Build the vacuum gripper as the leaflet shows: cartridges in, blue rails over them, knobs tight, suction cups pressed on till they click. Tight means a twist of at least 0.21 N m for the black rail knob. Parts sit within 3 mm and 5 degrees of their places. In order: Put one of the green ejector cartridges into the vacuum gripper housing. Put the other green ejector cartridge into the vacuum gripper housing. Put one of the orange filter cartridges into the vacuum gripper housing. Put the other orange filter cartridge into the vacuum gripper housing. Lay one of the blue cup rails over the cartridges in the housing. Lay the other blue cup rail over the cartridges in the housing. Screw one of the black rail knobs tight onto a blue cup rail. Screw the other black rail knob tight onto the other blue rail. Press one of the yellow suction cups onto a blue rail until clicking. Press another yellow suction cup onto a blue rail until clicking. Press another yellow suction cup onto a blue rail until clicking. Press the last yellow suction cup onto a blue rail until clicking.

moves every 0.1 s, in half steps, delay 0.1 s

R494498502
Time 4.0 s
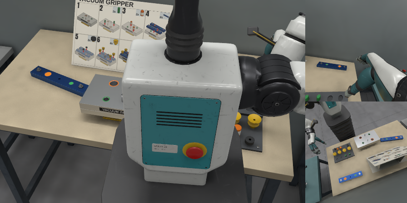C544 R592662477487587548553465577096t515488623i521606624m504606625r487607622l472604602e644620382

B500502500
B498507500
B497515501
R491496502 B495524501
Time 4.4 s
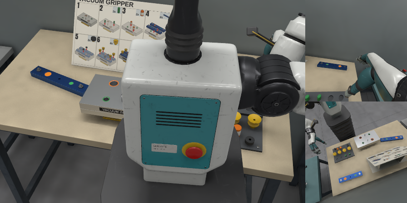C544 R590663477486587548553466577096t515488623i521606624m504606625r487607622l472604602e641621382

B494531502
B492538502
B491545502
B490550502
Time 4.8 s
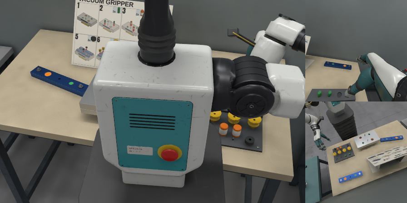C544 R573662475486587548553465578096t515488623i521606624m504606625r487607622l472604602e626622381

B489554503
B488559503
B487562503
B487563503
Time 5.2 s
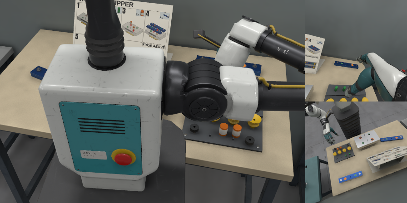C544 R545662472486587548552465578096t515488623i521606624m504606625r487607622l472604602e602621379

B487563503
B487564503
B487563503
B488559503
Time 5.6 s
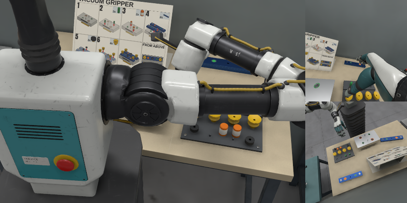C544 R518662470485587548551465579096t515488623i521606624m504606625r487607622l472604602e576620376

B488557503
B489552503
B490547503
B492541502
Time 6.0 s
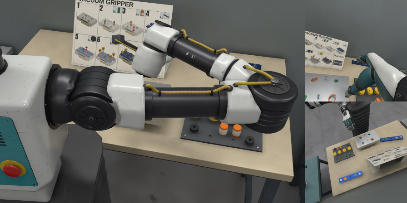C544 R498662467485587548551465579096t515488623i521606624m504606625r487607622l472604602e554620374

B493535501
B494528501
B496520501
B497512501
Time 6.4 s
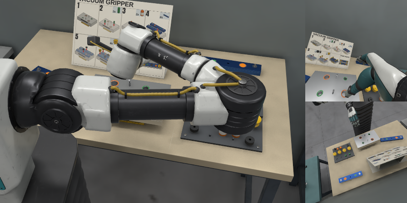C544 R485662466485587548550465579096t515488623i521606624m504606625r487607622l472604602e542619373

hold
hold
hold
hold
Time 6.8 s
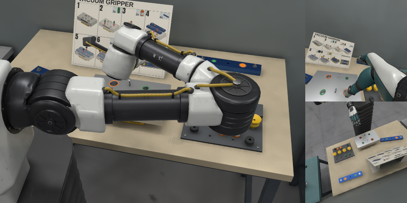C544 R485662466485587548550465579096t515488623i521606624m504606625r487607622l472604602e540619373

hold
R491496502
Rm500497500
Ri498500500m500480498r500487501l500497502
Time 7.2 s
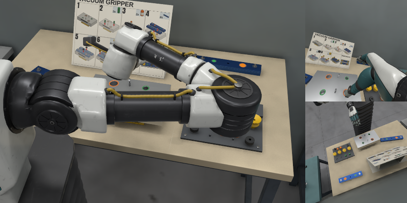C544 R484662466485587548550465579096t515488623i521606624m504606625r487607622l472604602e540620373

Ri496500500m501453483r500460494l502476507
Ri495500500m502445459r502440468l506444494
Rm502463455r503451451l507440465
Ri498500500m501486469r503478455l504464454
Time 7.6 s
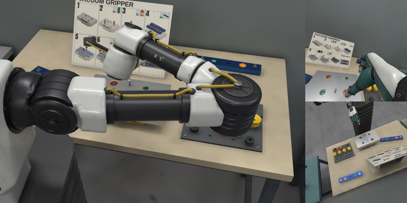C544 R485662466485587548550465579072t515488623i516604624m506546587r489544591l477547595e540620373

Rl501493468
Rm500499496l500501487
Rr500500497
R494500502l501500497
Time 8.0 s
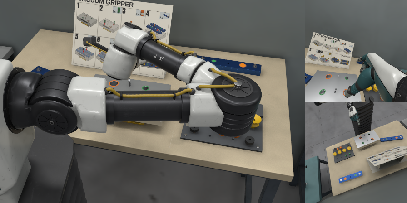C544 R485662466485587548550465579072t515488623i515606624m506543574r490540567l479538561e540620373

R490502500498500507500
R482508499495502516500
R473512498494504528500
R465516497492504539500
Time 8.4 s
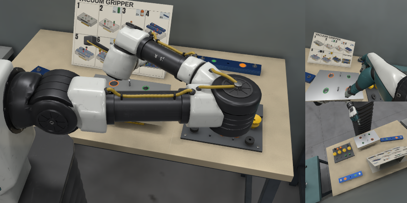C544 R482664465477586546554472579072t515488623i515606624m506543574r490540566l479539560e540622373

R456518496488506550500
R450518493484510561500
R442514494480514573500
R441506495478518583500
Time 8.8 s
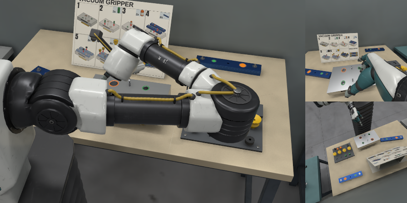C544 R471667463443572540565509576072t515488623i515606624m506543574r490540566l479539560e540625372

R439498499475524592500
R440488504472530602500
R447478510470536609500
R461468518467542614500
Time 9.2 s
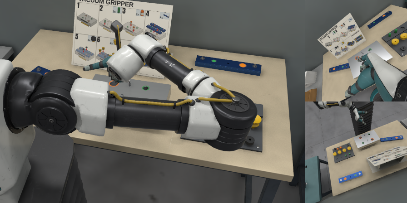C544 R459663464416529546552565555072t515488623i515606624m506543574r490540566l479539560e539631371

R479460529462546618500
R499456538461550623500
R522458549459556624500
R547464555459560627500
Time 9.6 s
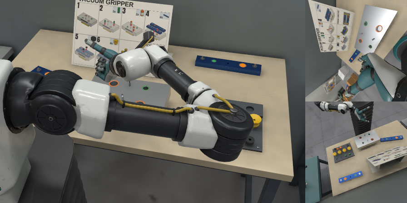C544 R462653472435479573495597523072t515488623i515606624m506543574r490540566l479539560e538636369

R569474558457562629500
R592488558457564629500
R607506554461566626500
R621524546464568621500
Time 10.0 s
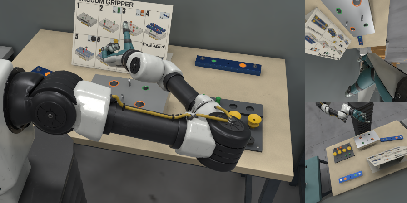C544 R484652484498473596427566517072t515488623i515606624m506543574r490540566l479539560e536641365

R629542537469568617500
R631556523473568609500
R629568510476568604500
R622574497481564593500
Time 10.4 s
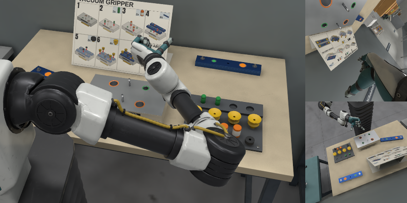C544 R509663487544504590411516543072t515488623i515606624m506543574r490540566l479539560e534647361

R613578486485562585500
R601578478487558575500
R585574473490554563500
R571566471492548552500
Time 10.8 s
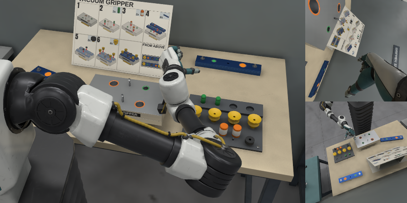C544 R533682482564545562441477577072t515488623i515606624m506543574r490540566l479539560e531651357

R555556470493540543500
R543542474496532534500
R528530481497522522500
R514516489500514513500
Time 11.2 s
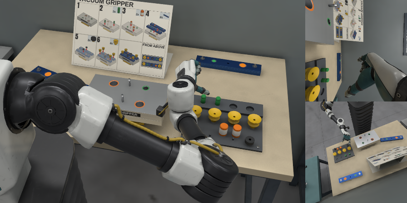C544 R541691477564559549462470587072t515488623i515606624m506543574r490540566l479539560e530653355

R505506496
hold
hold
hold
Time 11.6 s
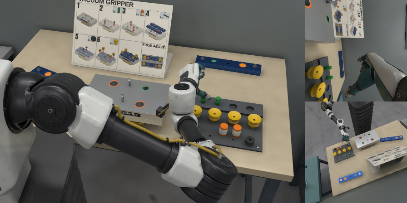C544 R542692476564561547465469588072t515488623i515606624m506543574r490540566l479539560e530653355

hold
hold
R495494504
R494494505
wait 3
